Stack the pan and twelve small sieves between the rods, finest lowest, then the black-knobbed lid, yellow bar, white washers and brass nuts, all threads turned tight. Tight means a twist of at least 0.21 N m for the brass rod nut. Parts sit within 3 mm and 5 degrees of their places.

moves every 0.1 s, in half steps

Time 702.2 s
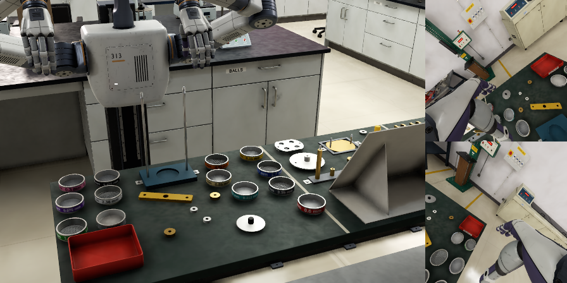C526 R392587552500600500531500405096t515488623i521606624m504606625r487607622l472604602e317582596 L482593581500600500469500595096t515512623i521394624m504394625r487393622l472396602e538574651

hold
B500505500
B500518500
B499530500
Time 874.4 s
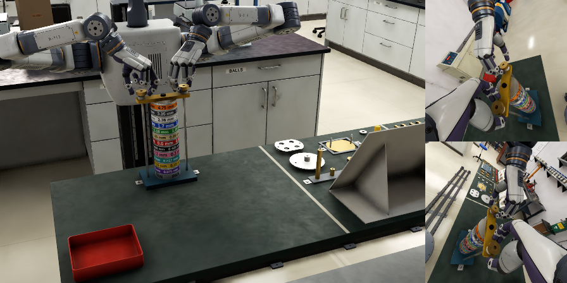C526 R443621592500600500600500507039t515520624i523574626m507574625r490540566l478539558e340592588 L474621602500600500553500585039t515480624i524427625m506426625r490460566l478460558e559581664

R501502498500398500500e553536464 L501500498500400500500
R501502498500392500500 L501500498500394500500
R501500498500388500500t500504500i500494500m500495500 L500500500500388500500t500495500i499505500m501505500l500501501e413408464
R500500500500386500500t500505500 L498500499501384498500
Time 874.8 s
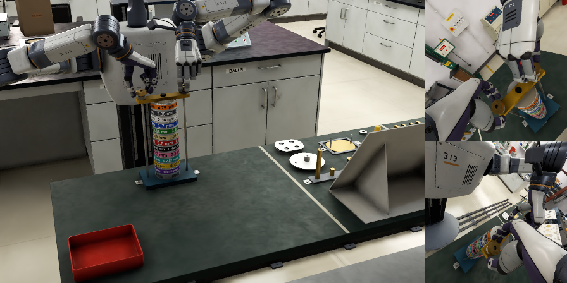C526 R443621591500600500567500575037t515521624i523572626m507573625r490540566l479539560e354599580 L474621602499600500480499598037t515479624i524428625m506427625r490460566l479461559e546565660

R500500500500390500500i500494500m500495500e602508474 L498498499499388497500t500495500i500505500m500505500
R500502500499426502500t500504500i500494500m500495500 L500500500499426497500t500495500i500505500m500505500
Rt500504500i500494500m500495500 L501500503501468498500t500496500i500505500m500505500
R502500501499496502500i500499499m500499500 L501500503t500498500i500505500m500500499
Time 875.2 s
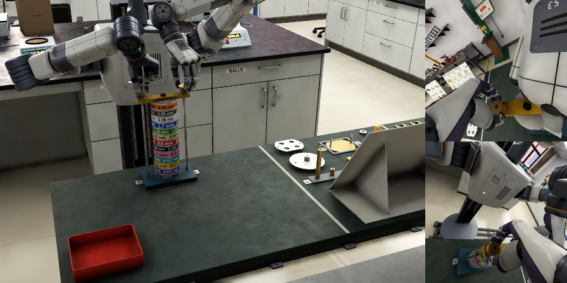C526 R444621591501600500519500598026t515525624i524566626m507567626r490540566l479539560e368600577 L474621602500600499432500573026t515474625i524434626m507433626r490460567l478461560e532555654

Ri500496498m500499499 Lt500497499i500501499m500502499
R498500499499504502500t501508498i499494498m500496498r500501498l500500499 L498502499501506498500t500492498i499504499m500505498r500500498l501499498
R500500500499544502500t501513497i499491498m499493498r500500497l500500497 L499502502502544501500t500487497i499506498m500507498r500500497
R500500500500588500500t501513497i499490498m499493498e417490520 L499500502502588501500l501500497e583550536
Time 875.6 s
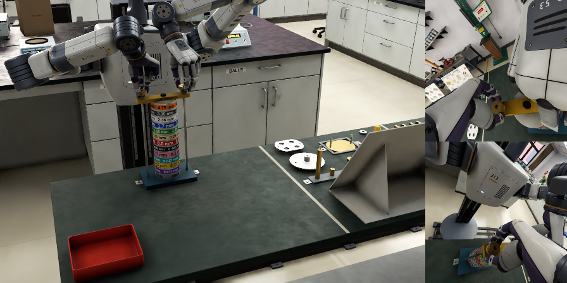C526 R444621591500600500530500595024t514527624i524566625m506566625r490540564l479539558e365600577 L474621602500600500441500581024t516473624i524435625m507433625r490460565l479460558e535557655

R500500500500612500500t502514497m500493498r500500497l501500497 L499500502500612500500t500487497i499506498m499507498r500500497l501500497
R498498499500616500500m500494498r500500497 L499500502500616500500t500487496i499507498r500500497e596582545
R498498499501612498500r500500497l501501498 L500500500499612502500r500500497l500500498
R498500499499604497500r500500497l500500498e429464541 L500500500499604502500r500500497l500500498
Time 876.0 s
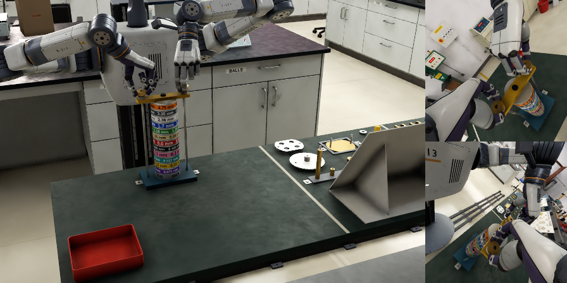C526 R444621591499600500589501545023t514527624i525565626m506566625r490540561l479540555e346596584 L474621602501600501517499599023t516472624i524435625m506433625r490460562l479460555e554572663

R500500500499602497500 L501500498499600502500l500500498
R500498500501600498500t504513496r500501497l500500498 L501500498499598502500r500499497l500499498
R500498500501600498500 L499500497500600500500
R500500500500600500500e506434525 L499500497500600500500e500550460
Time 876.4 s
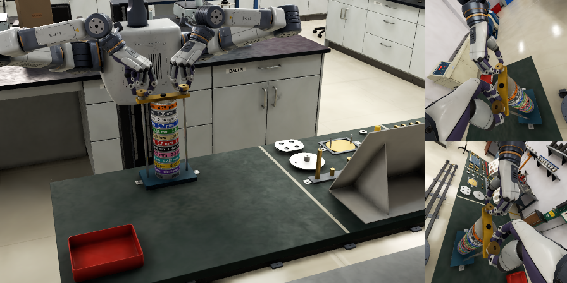C526 R444621591500600501596501474023t514527624i525565626m506565625r491541558l479540553e339586591 L474621602501600500578500563023t516473624i524436625m506434625r490459558l478460553e560587662

R500498500498600499500r499501499l500501499 L499500497502602501500t500485496r500499498l500499498
R500498500500604500500 L499498497502604501500
R500498500500610500500e578412514 L499500497502610501500e461530421
R500498500499614502500r500501499l500501499 L499500497500616500500t498485496i499505498m501504498r500499499l500499500
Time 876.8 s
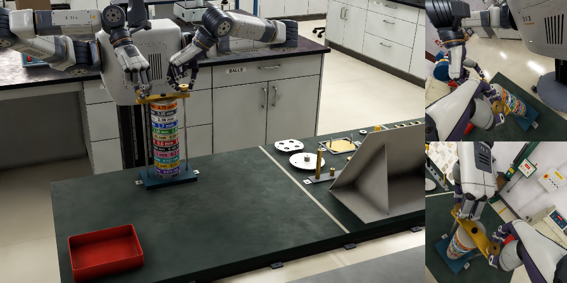C526 R444621591500600501552501415023t514527624i525565626m506565625r490541557l478541552e348571594 L475621602500600500600500493023t517474624i524436625m506435625r490458556l478459551e556596649

R500498500499618502500e614414522 L496498498500620500500
R500498500499592502500t502507499i499495499m500497499 L496498498501592498500t499493498i499503499m500502499
R500498500t500501500i500501500m500500501r500499501l500499501 L495498497501544498500t501500500i500501500m499501500r500501500l500501500
R499500502500506500500t500498500i500503500m500502500 L494500499501506498500t500503500i500498500m499499500
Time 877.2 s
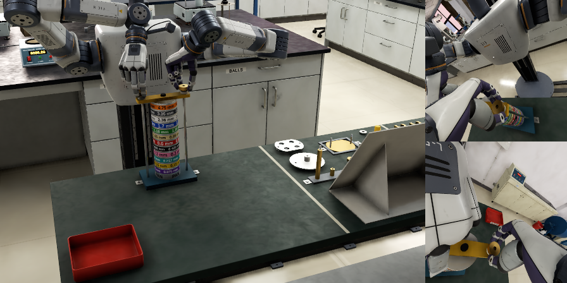C526 R444621591500600500494500400025t514525624i525565626m506566625r490542556l478542551e365559597 L475621602499600499577500436025t518474624i524435625m506434625r490458556l478458551e546599636

R499500502500490500500t501497500i500505500m500504500 L496500500501490498500t499504500i500496500m499496500
R500500500500464500500t501493500i500509500m500508500r500499502l500500502 L498500499501464498500t498506500i500492500m500493500r500501502l501500501e521488526
R500500500502424501500t501495500i499507500m500507500r500498503l501499504 L500500500501424498500t497505500r500501504l501501503
R497500501500396500500t501498500i499503500m500504500r500499505e401570483 L499500502500396500500t497502500m501496500r500501507
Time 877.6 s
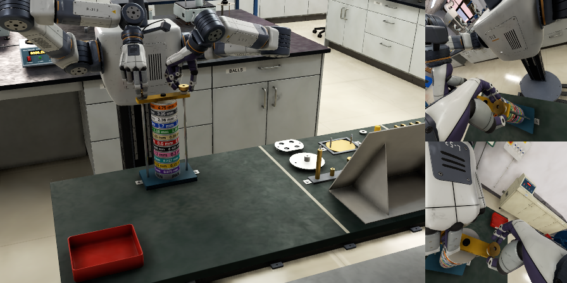C526 R444621591500600501521501402038t515520624i525574626m506573626r490540559l478540554e357564595 L474621602500600500592500460038t517481624i524428625m506428625r490460558l478459552e551597642

R497500501498386499500l500500503 L499500502500388500500t498500500l501502505
R498500499498390499500l500500503 L499498502500390500500t499499500e542466583
R499500497500394500500r500500502l500500502 L502500501500392500500t500499500r500500502l500500503
R501500498500398500500r500500502 L502500501498398499500r500500502l500500503
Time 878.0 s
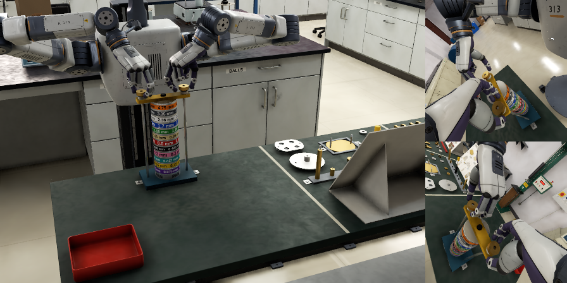C526 R443621591499600500585501447039t515520624i524574626m506574626r490540563l478540558e341580592 L474621602501600501593499537039t515480624i524427625m506426625r490460564l479461557e559591658

R500500500501398498500r500500502l501500501e485560481 L500498500497398501500l500500502e500442549
R498500499501398498500r500500502 L498498499497398501500r500500502
R499500497501398498500 L499500502500398500500l500500501
R501502498500400500500r500501501l500499501 L500500500500400500500
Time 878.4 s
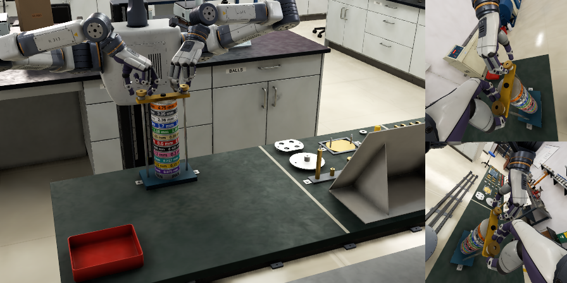C526 R443621591500600500598500517038t515520624i524574626m506574626r490540565l479540559e341592587 L474621602500600500544499590039t515480624i524427625m506426625r490460566l479461559e558578665

R501502498500396500500e563532462 L501500498500396500500e440416482
R500502500500390500500 L501500498500390500500
R500500500500386500500t500505500i500493500m500495500 L500500500499386497500t500495500i500504500m500504500e401410461
R500500500500386500500e606510470 L498500499501384498500
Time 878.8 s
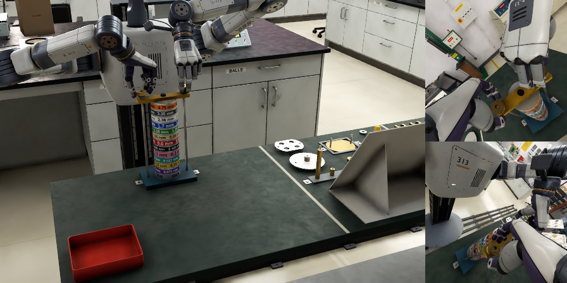C526 R443621591501600500557500582036t515521624i524572626m506573626r490540566l479539560e357599580 L474621602499600500467500594037t515479624i524427625m506427625r490460566l478461560e543561659

R502500501499410502500i500493500m500494500 L500498500501408498500t500495500i500504500m500504500
R502500501499452502500t500504500i500493500m500494500 L500498500499452497500t500496500i500504500m500504500
Rt500504500i500493500m500494500 Lt500496500i500504500m500504500
Rt499500500i500497499m500499500 Lt500501500i500504500m500504500
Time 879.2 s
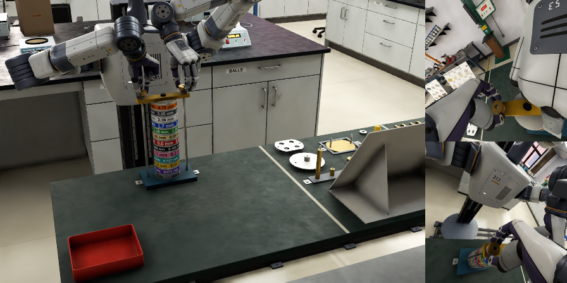C526 R443621591501600500519500598026t516525625i524565627m506566626r490540566l479539560e368600577 L474621602500600499432501573027t515475625i524433625m506432625r490460566l478461560e531554655

Rt500506498i499495498m500498498l500500499 Lt500499500i499499500m500501500
R501502498499526502500t500512497i499494498m500496498r500500497l501500497 L500502500503526499500t500493499i499502500m500502499r500500499l500500499
R501502498500572500500t501515496i498491497m500493497e433492514 L499502502502572501500t501487497i499504499m500504498r500500497l501500497e568538529
R500500500500606500500r500500497l501501497 L499500502502606501500t501487497i499506499m500505498
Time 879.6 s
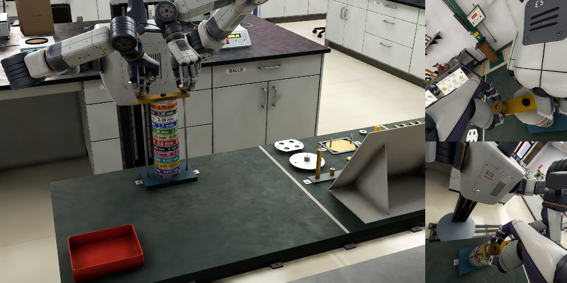C526 R443621591500600500540500592024t515527624i524565626m506566625r490540563l479539557e362599578 L474621602500600500450500587026t515473625i524433625m506432625r490460565l479461559e537557657

R500500500500616500500r500500497l501500497 L499500502500616500500t501491498i500505499r500500497l501499497
R501498498501612498500l500500498e409472540 L500500500499612502500t500490497i499506498m500506498r500500497l501500497e588588539
R499498497501608498500r500500497l500500498 L500500500499606502500t501488497m500507498r500500497l500500498
R499498497499604497500r500500497l500500498 L500500500500602500500t501487496r500500497l500500498
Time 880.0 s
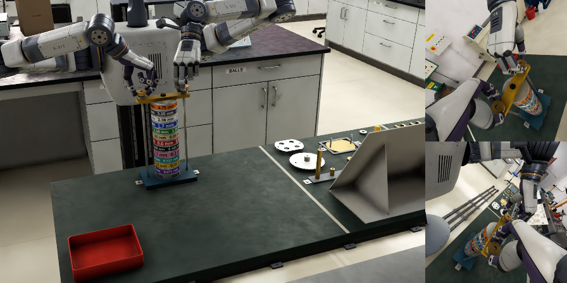C526 R444621592499600500594501533023t515527624i524564626m506566625r490540560l479539554e344594586 L474621602500600500528500596025t515473624i523434625m506432625r491460561l479461555e555575665

R499498497499598497500 L499500497500600500500r500500497l500500498
R499498497501598498500r500501498l500501498e480444532 L499500497500600500500i499506499l500499498e520560483
R499498497500600500500 L499500497499600502500r500499498l500499498
R498498499500600500500 L498500499500598500500t500486496i500505499m500505498
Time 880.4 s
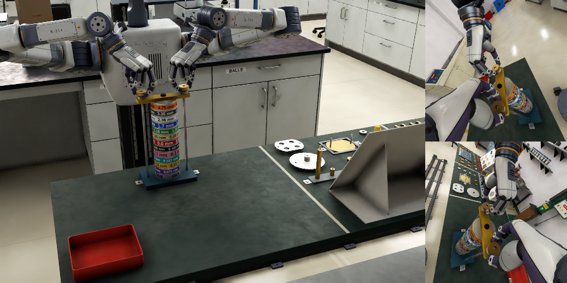C526 R444621592499600500593501463023t515527624i524564626m506566625r491541558l479540552e339583592 L475621602500600500584500554025t516473624i523434625m506434625r491460558l479460552e560588661

R498498499500602500500r499501499l500501499 L498500499500602500500e482544438
R498498499500608500500e566416515 L498500499500608500500r499499499l500499499
R498498499500612500500 L498500499500614500500
R498498499500616500500r500501499l500501500e605414522 L496500498501618498500e438516409
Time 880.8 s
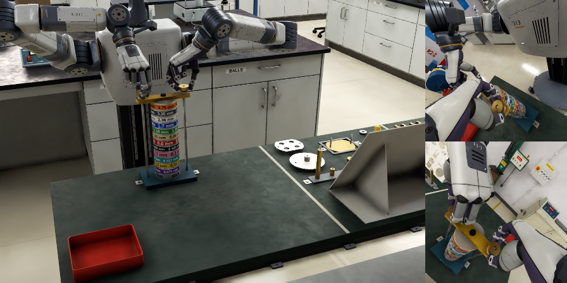C526 R444621591500600501541501409023t515527624i524564626m506566625r490542557l478541551e351567595 L475621602499600499598500480024t516473624i524434625m506434625r490459557l478459551e555596647

R498498499500608500500t501509498i499494499m500496499 L496500500501608498500t499490498i499504499m500503499
R497498501498562499500t500503500i500498500m500499500l501500500 L496498500501562498500t499497500i500501500m500501500
R497500501498516499500t500499500i500502500m500501500r500499500l500499500 L496500500502518496500t499501500i500499500m500499500
R497500501500492500500t501497500i500504500m500503500 L495500502502494496500t499503500i500497500m500497500
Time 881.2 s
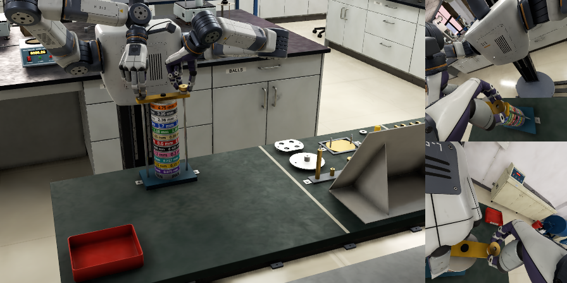C526 R444621591500600500494500400026t515525624i524565626m506567626r490542556l478541551e365558598 L475621602499600500578501437026t517474625i524433625m506433625r490459557l478459551e546598637

R497500501502478501500t500495500i500507500m500506500r500499501 L497500501501478498500t499505500i500494500m500494500r500500501l500501501
R500502500502440501500t500493500i500509500m500506500r500499504l500500501 L500500500501442498500t499505499i500494500r500500502e533488541
R502502501500404500500t500497500i500506500l501498505 L500500500499406497500r500501506l501502505
R499500502498390499500r500499507l501499504e399578484 L499500502499390497500t499501500m500498500r500501504l501501504e556476585
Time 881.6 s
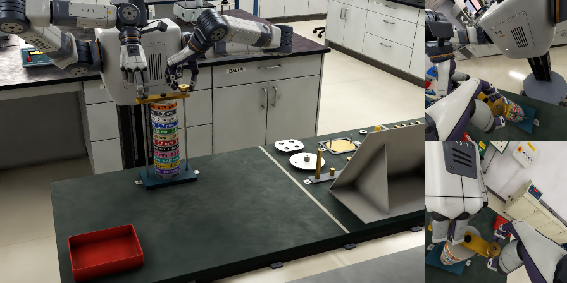C526 R444621591499600501533501406039t515519624i524574626m507573625r490541559l478540553e354565595 L474621602500600500596500472038t516480624i524427625m506427625r490459560l478460553e553596644

R497498501498388499500t500501500i500500499l501498504 L499500502500388500500
R498498499501392498500r500500504l501499503 L502500501499392502500r500500502l500500502e535462579
R499500497501396498500 L502500501499396502500
R501500498501398498500r500500502l500500502 L502500501498398499500r500500502l500500502
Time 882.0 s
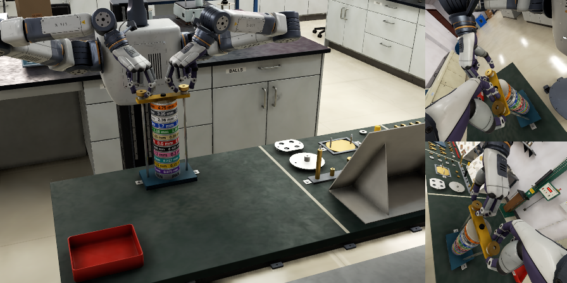C526 R443621591499600500590501457039t515520624i524574625m506573625r490540565l479538558e339582592 L474621602500600501588499548039t515480624i524427625m506426625r490460563l478461557e560589660

R501500498501400498500r500500501 L500500500498400499500r500500502l500500502
R501500498501398498500e518550473 L500498500498398499500r500500502e478430523
R501502498501400498500l500501501 L498498499500400500500
R500502500500398500500 L500500500500398500500l501500501e447418490
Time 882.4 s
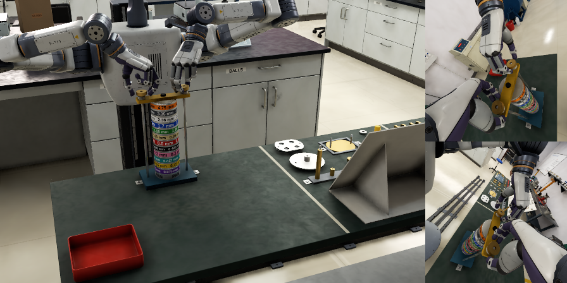C526 R443621591500600500596500528039t515520624i524574625m506573625r490540566l479539559e342593587 L474621602500600501534499594039t515480624i524427625m506426625r490460565l478461559e556575665

R500502500500392500500 L500500500500392500500
R501500498500386500500t500505500i500496500m500495500e590524462 L501500498498386499500t500495500i500505500m500504500e406408465
R501500498500384500500 L499500497499384497500
R500500500500394500500i499496500m500495500e596506476 L500498500501394498500t500495500i500505500m500504500
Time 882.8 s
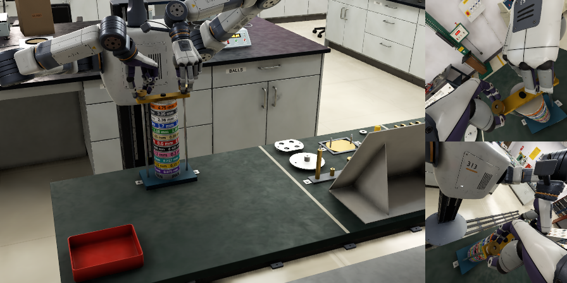C526 R443621591500600500547500588032t515524624i524571625m506570625r490540566l478539559e360599579 L474621602499600500456500590032t515477624i524430625m506429625r490460566l479461559e539558659

R502502501500434500500t500504500i500496500m500495500 L499498502501434498500t500496500i500505500m500504500
R502502501499476502500t500504500m500499500 L499500502501474498500t500496500i500505500m500504500
Ri500496500 Lt500496500i500505500m500501500
Rt499499500i500496501 Lt500499500i499501500
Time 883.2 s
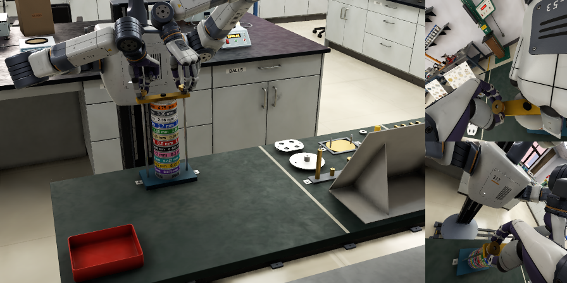C526 R444621591500600501519499598027t516526625i524567625m506568626r490540566l478539559e367599577 L474621602500600500432500573026t515473625i525434626m506431625r490460566l479461559e530553655

R500500500499512502500i500499501 L500502500500512500500t500494499i499503499m500503499r500500499l500500499
R500500500499554502500t500506499i499499500m500496499 L500502500500554500500t501489497i498506498m500507498r500500497l500500497e551526523
R500500500500594500500t501512497i499497498m500494498r500500497l500500497 L502500501502594501500t501486496i499508498m500508498
R500498500498614499500t501512497i499496498l501500497 L501500503502614501500m500506498r500500497l501500497e606576543
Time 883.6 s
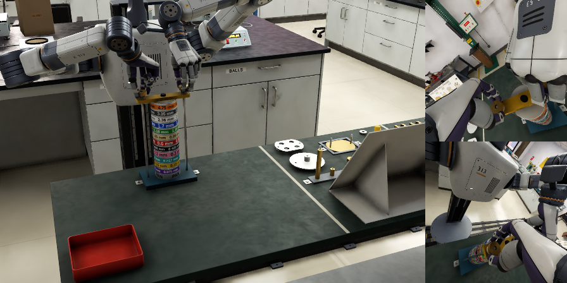C526 R443621591499600500552500585025t514527624i524567626m507568626r490540565l478539559e358598579 L474621602500600501461499592023t516471624i524435625m506432625r490460563l479461557e540559659

R501498498498614499500t502513497i499494498m499493497r500500497 L502500501499614502500t499487496i499508498m500507498r500500497l501499498
R500498500501608498500t502513496i499493498m499492497r500500497l501501498e417468542 L502500501497610501500i499507498l501499498
R500498500501602498500r500500497l501500498 L503500499499604502500r500500497l500500498
R500496500499600497500t501509498i499495499m500495499r500500497l500500498 L501498498499600502500
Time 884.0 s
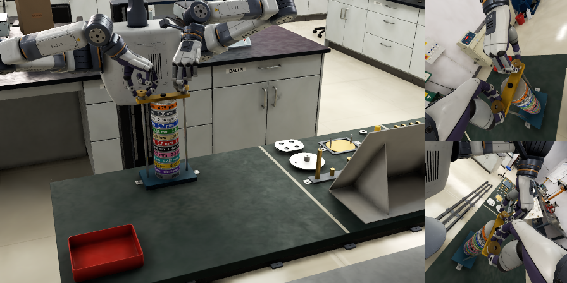C526 R443621591499600500597501523024t515528624i524567625m506567625r490540561l479540555e342592587 L474621602501600501539499592022t516472624i524436625m506433625r490460560l479460554e557576665

R500496500499600497500t501509498r500500497l500500498 L501500498499598502500t499486496r500499497l500500498e527564491
R500496500501600498500l500500498 L501500498499600502500
R500498500500598500500t501511498m500494498r500501498l500501498e513432524 L501498498501600503500
R501498498500600500500t502513497i499493498m500493497r500501498l500501498 L500498496502600501500r500499498l500499499
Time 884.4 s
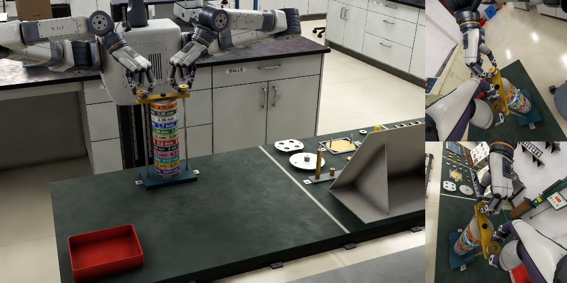C526 R443621592500600500588500453024t514527624i524567625m506567625r490540558l479540553e339580593 L475621603501600500590499544022t516472624i524436625m506433625r490459558l479460553e560589660

R500498500500604500500 L499498497500604500500e473536429
R500498500501610498500r499501499l500501499 L497500496499610502500
R501498498500616500500e601410521 L497498496502616501500t498486496r499498499l500499499e446522411
R501498498500618500500t502512497i499494499m500494498 L497498496502618501500t498487497i499505499m500505499r499499500
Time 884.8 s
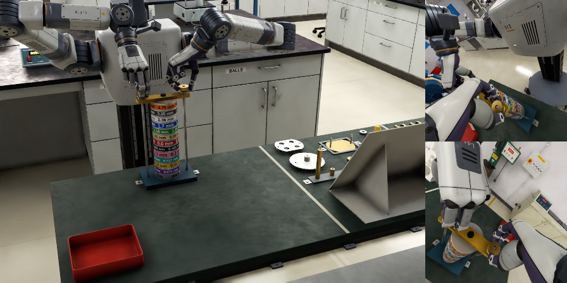C526 R444621591500600500529500404024t514527624i524566625m506566625r490541557l478542551e355563597 L475621602501600499595499468022t517472624i524436625m506434625r490458556l478459551e553596645

R500498500500582500500t501506499i499498500m500498500 L495498497502584501500t499494498i500502499m500502499
Rt501500500i500501500m500501500r501500500 L495500497t500501500i500499500m500499500r501501500l500501501
R498498499502500501500t501498500i500503500m500503500l500499500 L494500499501500498500t499503500i500498500m500497500r501501500
R498500499502488501500t501496500i500505500m500505500 L496500500500486500500t499504500i500496500m500495500e508492511
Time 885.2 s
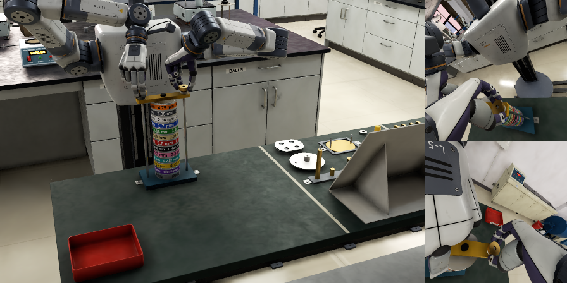C526 R444621591500600500495500400027t514525625i524568625m506568625r491541557l478541551e364557599 L475621602500600500578500438027t518475625i524435625m506433625r490458556l478459552e546598637

R500500500502456501500t501494500i500506500m500506500r500499502l501498502e457522492 L498500499500456500500t498506500i500492500m500494500r500501502l500500502
R500502500500416500500r499499506l500499503 L500500500500418500500t497505500r500501506
R497500501500392500500l500499503e398574481 L500498500500394500500t498503500l501501505e556482581
R497500501500388500500t500499500l500499505 L499498502500388500500t499500500l501501503
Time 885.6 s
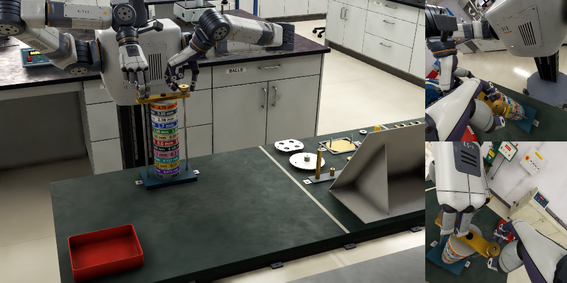C526 R444621591500600500545501410039t515520625i524574625m506574625r490540562l478540554e351567596 L474621602501600500599499483039t515481625i524427625m507427625r491460561l478459554e554595647

R497500501500390500500r500500502 L499498502500390500500r499500502l500500503
R498502499501396498500r500500502l501500504 L500500500499396502500r499500502l500500502e525458572
R501500498501400498500r500500502 L501500498497398501500
R501500498501402498500r500500502e487558480 L500498500497402501500r500500502
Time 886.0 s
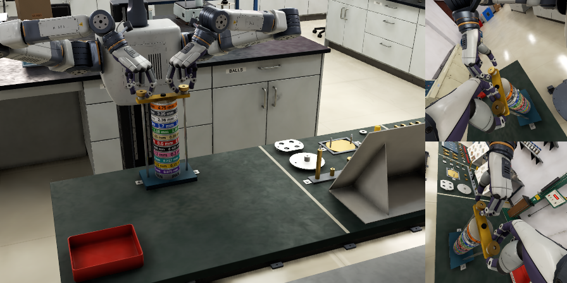C526 R443621591499600500594501466039t515520625i524574625m506574625r490540564l479539559e339583592 L474621602501600500582499557038t515480625i524427625m507427625r490460564l478460558e560586662

R501500498501402498500r500500502 L499498502500402500500r500500502l500500501
R499502497501400498500 L500498500500400500500
R498502499500400500500 L501500498500400500500e456422499
R500502500500396500500 L501500498498396499500l501501501
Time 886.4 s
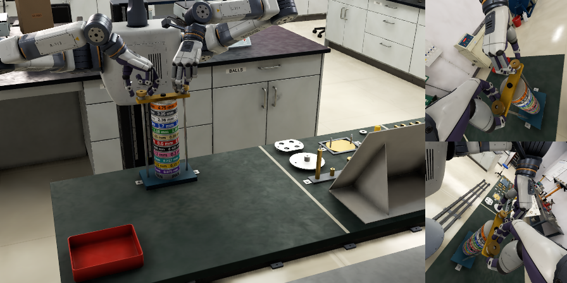C526 R443621591500600500593500536039t515520625i524574625m506574625r490540566l479539559e343593586 L474621602500600501526499597038t515480625i524427625m507427625r490460566l478460559e555572665

R502500501500388500500t500502500i499498500m500499500e582526460 L500500500498388499500t500498500i499501500m500501500
R501502498500386500500t500506500i499495500m500495500 L498500499500384500500t500495500i499505500m500505500e399412462
R501500498500384500500i500495500 L498500499500382500500t500495500
R500500500500414500500t500505500i500495500m500495500 L500498500501414498500t500495500i500505500m500505500
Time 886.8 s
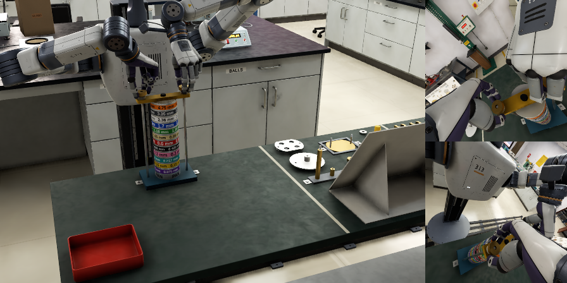C526 R443621591501600500538500593031t515524625i523570625m506570625r490540566l479539559e362598578 L474621602499600500447500585031t515476625i523431625m506430625r490460566l479461560e535555658

R502500501499456502500t500505500i500495500m500495500 L499498502501458498500t500495500i500505500m500505500
Rt500500499i500495500m500495500 Lt499500500m500505500
Rt500502499i500499499m500499499 L499500502501498498500t500501500i500505500m499500500
Rt500509498i500497499m500498499r500500499l500500499 Lt500495499i500502500m500502499
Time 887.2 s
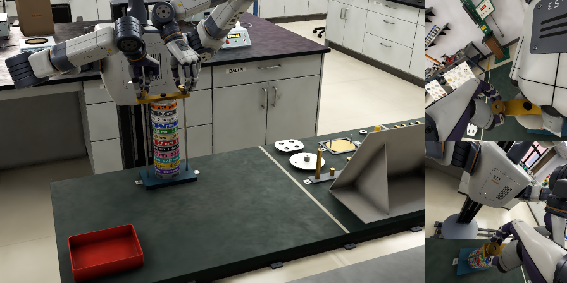C526 R444621591500600500519500598026t515525624i524566626m506566626r490540566l479539559e367599577 L474621602500600500432500573027t515475625i524434626m506433626r490460566l479461560e530552656

Rt501515497i499496499m500496498r500500497l500500497 Lt501488498i499504499m500505498r500500498l500500498
R500500500500530500500t502521494i499491498m500492497e470490507 L499500502502532501500t501481495i499508497m500509497r500500497
R499500502500578500500t503524492i498488496m500489496r500500497 L500500500502578501500l501500497e576542531
R499500502500608500500t503524492i498487496r500500497l501501498 L501500503499606502500i499508497m499509496r500500497
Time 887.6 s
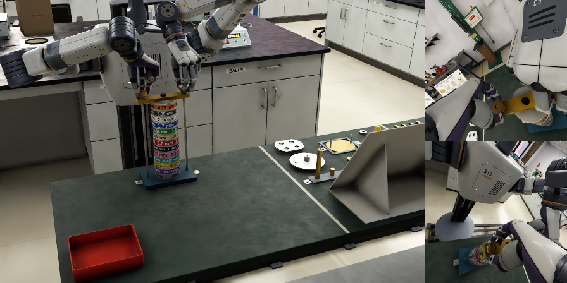C526 R443621591500600500543500590023t514528624i524566625m506566625r490540563l479539557e360597579 L474621602500600501453499588023t515472625i524435625m506433625r490460563l479461557e537556659

R499500502500614500500t504525492i498487496m500488496l501501498 L501500503499614502500t501482495i499509498m500510497r500500497l501499497e602582541
R500498500500610500500r500500497l501501498 L500500500500610500500t502478493i498511497m500512496
R500498500501604498500l500500498e426466542 L500500500499604502500t502476491i498512496m500513495r500500497l500500498
R500500500499602497500r500501497l500500498 L500500500499602502500t502474491i498512496m499513495l500500498
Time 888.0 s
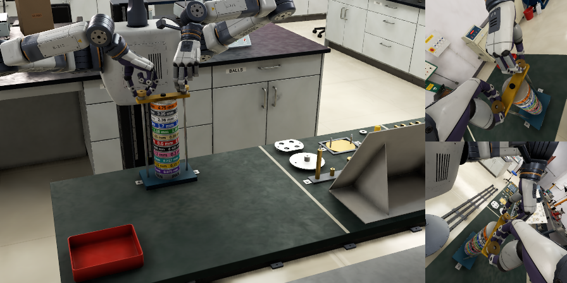C526 R443621591499600500595501532023t514528624i524566625m507566625r490540560l479540554e343592586 L474621602501600501530499595022t516472624i523436625m506434625r490460560l479460554e555573665

R500498500499600497500 L500500500499600502500r500499497l500500498
R500498500501600498500t504525491r500501498l500501498 L501500498500600500500t502475491l500499498
R500498500501600498500e502434528 L501500498500600500500t501481494i499508498m500509497r500499498e503552466
R500498500500600500500 L499500497500600500500t501478493i499509497m500510496r500499499l500499499
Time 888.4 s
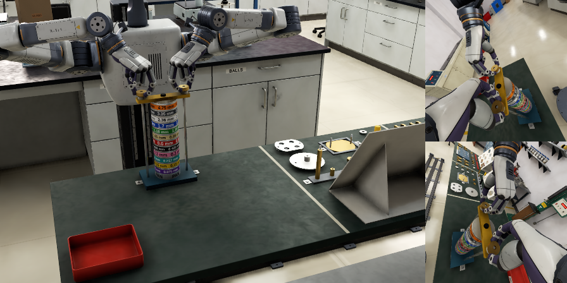C526 R443621591500600500592500461022t515528624i524566625m507565625r490541557l478541552e338581593 L475621602501600500586499552023t516473624i523436625m506435625r490459557l478459552e560587662

R502498501500602500500m499489495r500501499l500501499 L499500497500602500500t501474492i499511497m500511496r500499499l500499499
R502500501500606500500e570414516 L499500497502608501500t501473490m500512495r500499499e467536422
R501498498500612500500 L497500496502612501500r500499499
R501498498500616500500t505525491r499501499e611414523 L496500498500616500500r499499499e439518410
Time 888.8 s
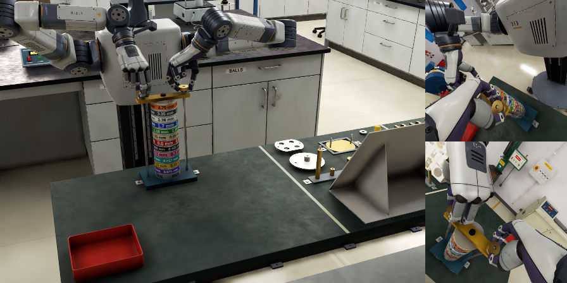C526 R443621592500600500540500408022t514528624i524566625m506565625r490542556l478542551e351565597 L475621602500600500598500478022t517473624i524436625m506435625r490458556l478458551e554595647

R501498498500604500500t503517495i498491497m500493497 L496500498500606500500t499482495i498507498m500508497r500499500
R501498498500560500500t501504499i500498499m500498499r500500501 L496500498501560498500t500496499i500502499m500502499r500501500
R498500499502516501500t501499500i500502500m500502500r501499501 L496500500501516498500t500502500i500499500m500499500
R498500499502494501500t502498500i500505500m500503500 L496500500501492498500t499504500i500497500m500497500
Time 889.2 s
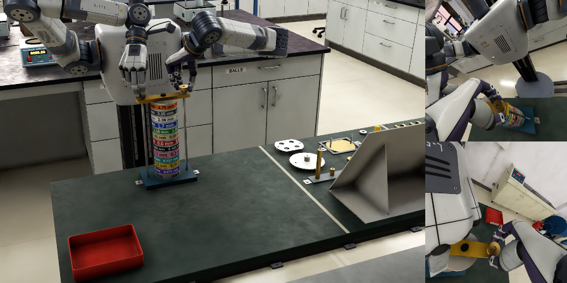C526 R444621591501600500494500400025t513526624i524566625m506566625r490542557l478542551e364556600 L475621602499600500577501437025t518475625i525435625m506434625r490458556l478458551e547597637

R500500500501474503500t502494500i500508500m500507500r500500501l500499501 L496500500501474498500t499506500i500493500m500493500r500500501l500500501
R500500500500436500500t502493500r500499502l500498504e439536488 L498502499502436496500t498506500i500492500m500493500r500501502l500501504e535486546
R500500500500404500500t501495500r500499506l500499503 L500500500501404498500t497504500r500501506l500501503
R496500503500390500500t501499500r500499504l501499505 L501498503498390499500t498501500r500501504l501502505e555474587
